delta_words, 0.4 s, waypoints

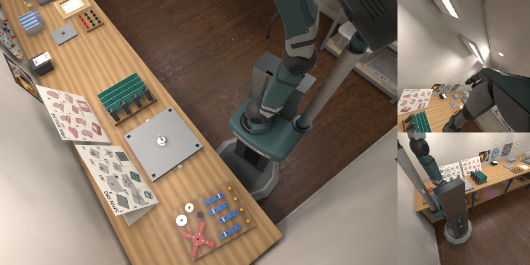R -89 368 584, -46 88 12, -82 -48 31, 72, tips 15 -12 123, 16 106 124, 6 43 74. Base. Camera 2100, -7 90 42, 100 8 0

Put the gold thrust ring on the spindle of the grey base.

R left 7 down 6 near 1 ccw 1 close 13t500512501i500489501m500500500
